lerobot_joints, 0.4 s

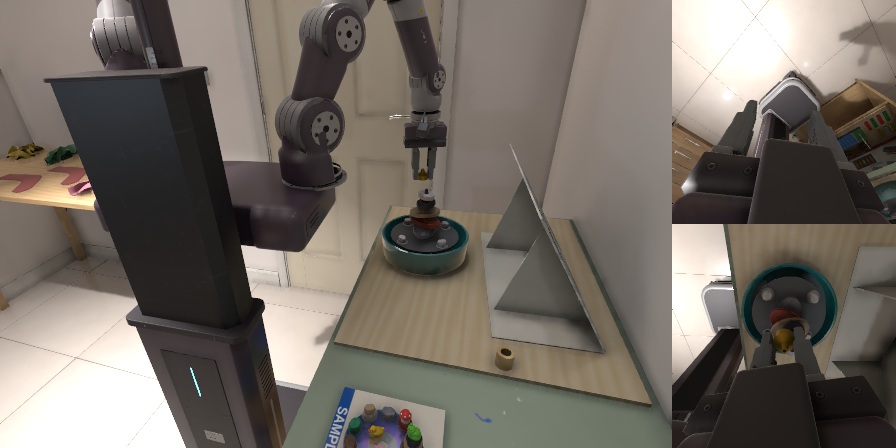R joints 39 24 3 128 0 25 -50, 303 -384 1025, 0 0 -100, 20 -98 0, 26. L joints 36 14 22 123 0 21 0, 295 356 1006, 0 0 -100, 58 -82 0, 66. Torso joints 783. Base. Camera -603 -441 1367, 84 27 -47, 27 -96 -6
{"right_j1.pos": 38.8, "right_j2.pos": 23.5, "right_j3.pos": 2.9, "right_j4.pos": 128.3, "right_j5.pos": -0.2, "right_j6.pos": 25.5, "right_j7.pos": -50.1, "right_grip.pos": 28, "left_j1.pos": 35.6, "left_j2.pos": 13.6, "left_j3.pos": 22.2, "left_j4.pos": 123.0, "left_j5.pos": 0.2, "left_j6.pos": 21.3, "left_j7.pos": -0.4, "left_grip.pos": 70, "t1.pos": 783.4, "forward.pos": 0.0, "left.pos": 0.0, "turn_left.pos": 0.0}

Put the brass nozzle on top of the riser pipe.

{"right_j1.pos": 40.6, "right_j2.pos": 22.8, "right_j3.pos": 3.3, "right_j4.pos": 129.4, "right_j5.pos": -0.3, "right_j6.pos": 24.7, "right_j7.pos": -51.9, "right_grip.pos": 17, "left_j1.pos": 35.6, "left_j2.pos": 13.6, "left_j3.pos": 22.2, "left_j4.pos": 123.1, "left_j5.pos": 0.1, "left_j6.pos": 21.2, "left_j7.pos": -0.4, "left_grip.pos": 70, "t1.pos": 783.5, "forward.pos": 0.0, "left.pos": 0.0, "turn_left.pos": 0.0}
